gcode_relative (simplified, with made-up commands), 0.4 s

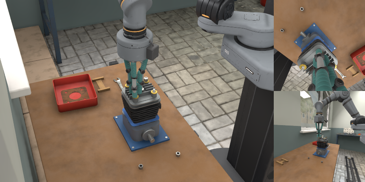R 542 52 200, 0 0 -100, 100 2 0, 12. Base. Camera 863 844 852, -30 -74 -61, -92 38 0

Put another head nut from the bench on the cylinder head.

G91 G1 X0.0 Y0.0 Z0.0 A0.0 B-0.1 C-44.5 S0.0
